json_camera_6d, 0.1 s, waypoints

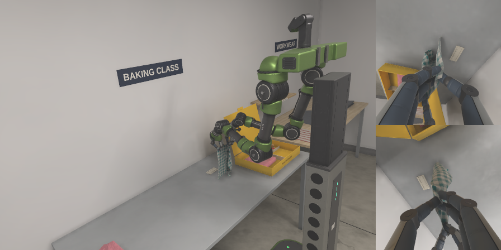R 307 142 1890, -12 93 34, 49 35 -80, 0, tips 0 -3 146, 12 7 148, -12 4 147. L 225 172 1835, 23 80 56, -83 -13 54, 0, tips 0 5 145, 12 -3 147, -12 -4 147. Base. Camera 1040, -10 -94 -32
{"right": {"position": [0.307, 0.142, 1.890], "rotation": [0.865, -0.065, 0.497, 0.485, 0.355, -0.799], "gripper": 0.000, "thumb": [0.000, -0.003, 0.146], "index": [0.012, 0.007, 0.148], "middle": [-0.012, 0.004, 0.147]}, "left": {"position": [0.225, 0.172, 1.835], "rotation": [-0.502, 0.589, -0.633, -0.833, -0.132, 0.538], "gripper": 0.000, "thumb": [0.000, 0.005, 0.145], "index": [0.012, -0.003, 0.147], "middle": [-0.012, -0.004, 0.147]}, "base": [0.000, 0.000, 0.000]}

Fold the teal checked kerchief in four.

{"right": {"position": [0.341, 0.163, 1.850], "rotation": [0.867, -0.067, 0.494, 0.484, 0.353, -0.801], "gripper": 0.000, "thumb": [0.000, 0.022, 0.131], "index": [0.012, -0.014, 0.137], "middle": [-0.012, -0.016, 0.136]}, "left": {"position": [0.258, 0.193, 1.795], "rotation": [-0.530, 0.585, -0.614, -0.814, -0.147, 0.563], "gripper": 0.001, "thumb": [0.000, -0.018, 0.131], "index": [0.012, 0.017, 0.136], "middle": [-0.012, 0.017, 0.136]}, "base": [0.000, 0.001, 0.000]}
